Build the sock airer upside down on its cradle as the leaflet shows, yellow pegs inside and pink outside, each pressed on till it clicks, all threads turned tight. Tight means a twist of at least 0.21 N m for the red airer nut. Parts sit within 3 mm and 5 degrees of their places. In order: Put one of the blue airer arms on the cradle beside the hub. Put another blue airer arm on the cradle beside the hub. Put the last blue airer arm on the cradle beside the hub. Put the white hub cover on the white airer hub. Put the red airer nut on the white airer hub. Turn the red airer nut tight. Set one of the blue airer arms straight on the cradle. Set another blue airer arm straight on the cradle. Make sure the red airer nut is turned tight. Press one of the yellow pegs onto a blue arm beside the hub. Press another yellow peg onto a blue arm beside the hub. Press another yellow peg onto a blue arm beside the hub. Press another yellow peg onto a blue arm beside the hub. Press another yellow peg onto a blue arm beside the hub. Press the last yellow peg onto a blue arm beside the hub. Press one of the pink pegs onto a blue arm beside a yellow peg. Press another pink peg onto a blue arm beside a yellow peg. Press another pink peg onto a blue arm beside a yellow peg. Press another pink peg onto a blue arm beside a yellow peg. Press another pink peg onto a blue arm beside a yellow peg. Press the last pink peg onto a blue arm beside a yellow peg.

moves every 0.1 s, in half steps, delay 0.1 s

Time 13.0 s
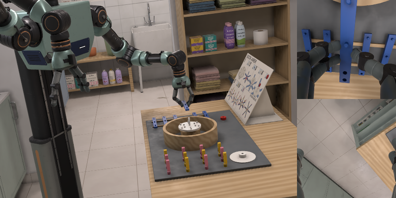C517 R431590571500600500553500585126t500425646i512574647m488574647e367488590 L531665738508600500400508494011t500514644i512485646m488486646e463610786

L502456367
L502464363
L500470363
L500484363
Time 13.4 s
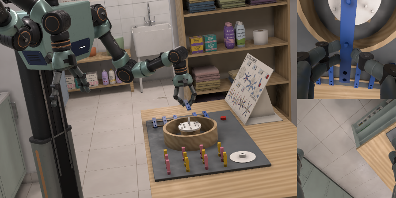C517 R431590571500600500553500585126t500425646i512574647m488574647e367488590 L532656711507600500400507494011t500514644i512485646m488486646e464621754

L502502365500498500500
L502532377
L501558403
L500570441
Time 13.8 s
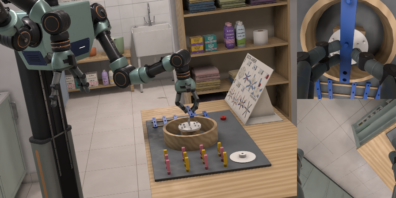C517 R431590571500600500553500585126t500425646i512574647m488574647e367488590 L532657683507600501400507493011t500514644i512485646m488486646e463619724

L499564478
L500548498
L499530504
hold
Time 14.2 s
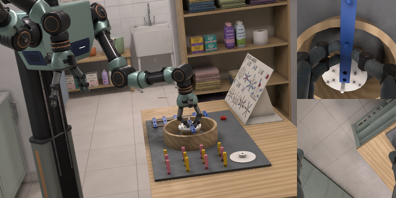C517 R431590571500600500553500585126t500425646i512574647m488574647e366488590 L532669674507600501400507493011t500514644i512485646m488486646e462617718

hold
hold
hold
hold
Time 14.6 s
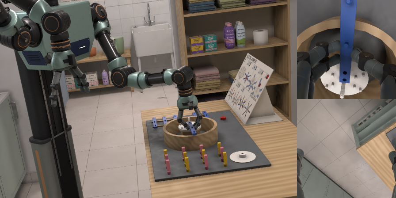C517 R431590571500600500553500585126t500425646i512574647m488574647e367488590 L532671674507600500400507493011t500514644i512485646m488486646e462618719

L499500504
L499500506
L499498504
hold
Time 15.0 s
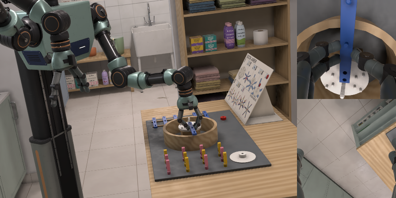C517 R431590571500600500553500585126t500425646i512574647m488574647e367488590 L532671675507600500400507493011t500514644i512485646m488486646e462618719

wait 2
L500502502
L502506502500500498500
L502510502
L500510502
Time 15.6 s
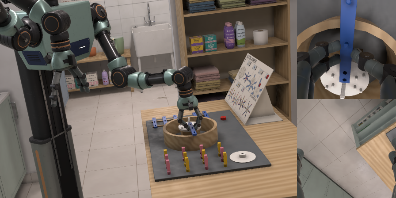C517 R431590571500600500553500585126t500425646i512574647m488574647e367488590 L533672675507600501401507493011t500514644i512485646m488486646e462618719

L498510502
L498510502
L494508501500504500500
L490504503500508500500
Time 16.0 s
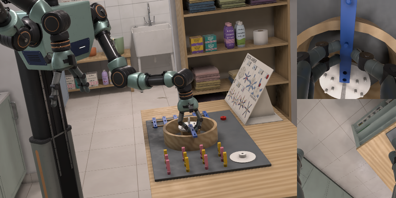C517 R431590571500600500553500585126t500425646i512574647m488574647e367488590 L533674675508600501401508493011t500514644i512485646m488486646e462618719

hold
hold
L500502502
L502506502
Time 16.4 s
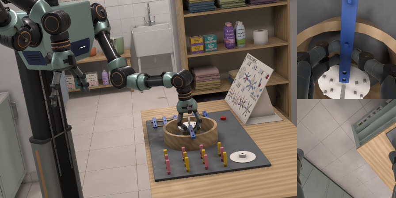C517 R431590571500600500553500585126t500425646i512574647m488574647e367488590 L532675675508600500400508497011t500514644i512486646m488485646e461618719

hold
L499502504
hold
hold
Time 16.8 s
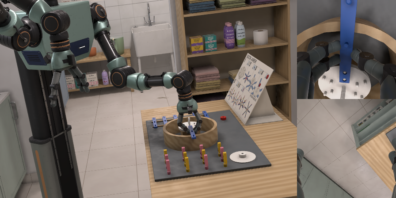C517 R430590571500600500553500585126t500425646i512574647m488574647e367488590 L532675674508600500400508497011t500514644i512485646m488485646e461618719

Lt500486494i500512496m500512496
L499500504t500499500i500501500m500501500
Lt500501500i500499500m500499500
L499500504t500502500i500497500m500497500
Lt500503500i500496500m500496500
L499494504t500508500i500491500m500491500
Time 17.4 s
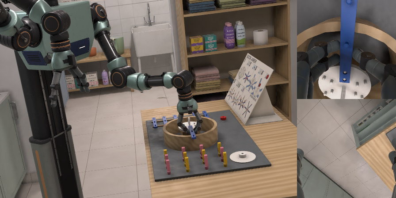C517 R431590571500600500553500585126t500425646i512574647m488574647e367488590 L532675674508600500400508497017t500517644i512483646m488483646e461618719

L499474504t500515500i500487500m500487500
L497452510t500513501
L493436537
L486438573
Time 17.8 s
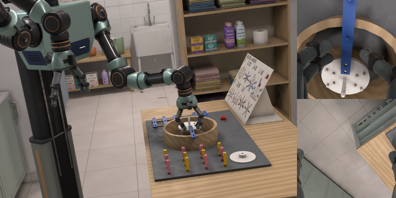C517 R431590571500600500553500585126t500425646i512574647m488574647e367488590 L532669676508600500400508497042t500530645i512471646m488471646e461618719

L481456609
L479484626i500499500
L478504636500498502500
L478514636
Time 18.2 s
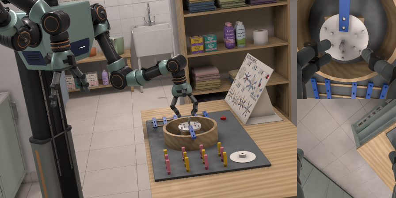C517 R430590571500600500553500585126t500425646i512574647m488574647e366488590 L528662697508600500400508497045t500532646i512469646m488470646e458623735

L478522632
L476526632
L477530630
L477534630500498500500
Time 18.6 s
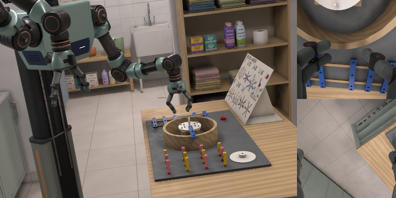C517 R431590571500600500553500585126t500425646i512574647m488574647e367488590 L524667725508600500400508496045t500532646i512469646m488470646e457621767

L477538624
L478542620500498502500
L480546604
L486546577
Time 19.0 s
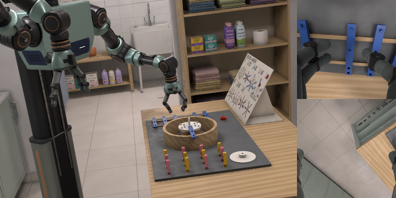C517 R431590571500600500553500585126t500425646i512574647m488574647e367488590 L520675750507600501400507495045t500532646i512469646m488470646e456604797

L492542547
L495530522
L495516505
hold
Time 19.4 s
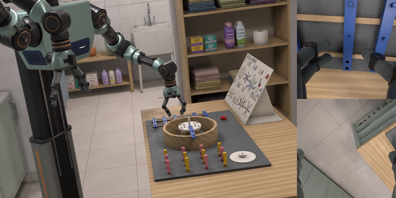C517 R431590571500600500553500585126t500425646i512574647m488574647e367488590 L519683758507600500400507494045t500532646i512469646m488470646e454599803

L498498500
hold
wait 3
L498498498
hold
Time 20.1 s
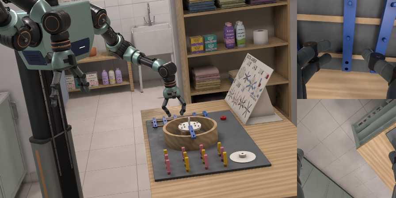C517 R431590571500600500553500585126t500425646i512574647m488574647e367488590 L518684758507600500400507495045t500532646i512469646m488470646e454600803

hold
hold
L496512501t500491500i500508500m500508500
L496526503t500488500i500512500m500512500
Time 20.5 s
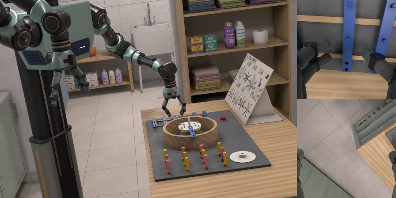C517 R431590571500600500553500585126t500425646i512574647m488574647e367488590 L519684758507600500400507495045t500532646i512469646m488470646e454600802

L496532501t500488500i500512500m500512500
L500528502t500488500i500512500m500512500
L498518500t500496499i500502499m500502499
L498508502t500486495i500510497m500510497
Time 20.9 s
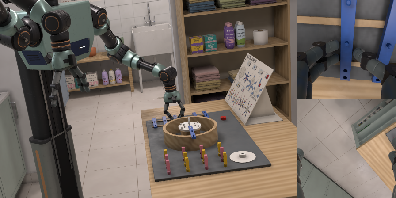C517 R431590571500600500553500585126t500425646i512574647m488574647e367488590 L518690758507600500400507494017t500517646i512483647m488483647e452604799

Lt500497499i500502499m500502499
L498500502t500487495i500511497m500511497
Lt500477489i500519493m500519493
Lt500470483i500525489m500525489
hold
Lt500472484i500523490m500523490
L498488500t500474485i500522490m500522490
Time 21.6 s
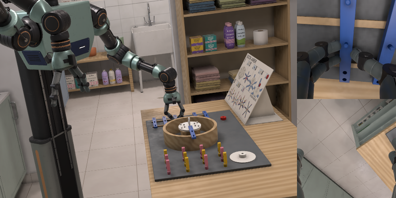C517 R431590571500600500553500585126t500425646i512574647m488574647e367488590 L518691758507600500400507495011t500514644i512485646m488485646e451605798

L500470500t500474486i500521491m500521491
L511444495500492500500t500475486
L526416483500480500500
L548410460500468500500
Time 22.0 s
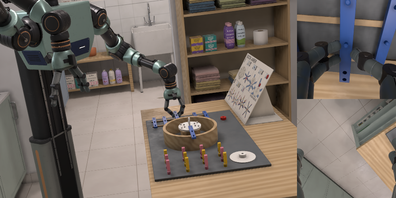C517 R431590571500600500553500585126t500425646i512574647m488574647e367488590 L520683757507600501401507491011t500514644i512485646m488485646e453601801

L568428430500458500500
L578452401500450502500
L576468385500448502500
L569478374500448500500
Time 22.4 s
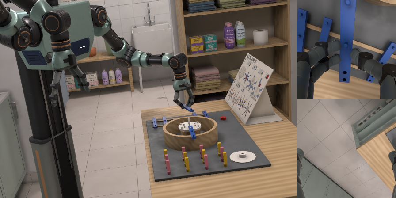C517 R431590571500600500553500585126t500425646i512574647m488574647e367488590 L534670742505600502408506461011t500514644i512485646m488485646e463608789

L559486373502448498500
L550490369502448498500
L542492366502448498500t500476487
L534496367500452498500
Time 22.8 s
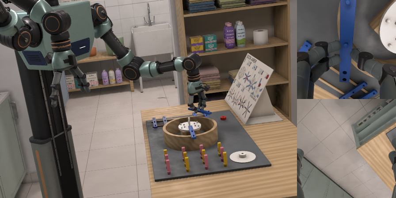C517 R431590571500600500553500585126t500425646i512574647m488574647e367488590 L546667715504600505429506430011t500514644i512485646m488485646e472617754

L523500372500456498500
L511504386500466498500
L498508411500480498500
L491512448500492498500
